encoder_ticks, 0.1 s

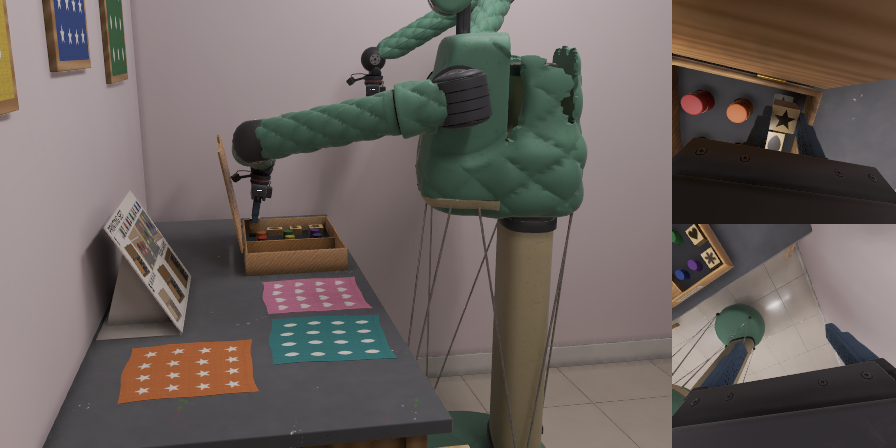R joints 36 137 -49 140 113 -61 12, 321 -587 393, 0 0 -100, 0 -100 0, 110. L joints 79 -5 -101 78 -109 79 -79, 714 -317 83, 17 4 -98, 24 -97 0, 33. Torso joints 746. Base. Camera 222 1930 635, 9 -97 -24, -100 -9 -1
2456,3603,1485,3644,3332,1353,2180,110,2948,1994,894,2940,807,2949,1150,33,746,0,0,2048

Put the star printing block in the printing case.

2456,3603,1485,3644,3332,1353,2180,110,2948,1994,894,2940,807,2949,1150,23,746,0,0,2048
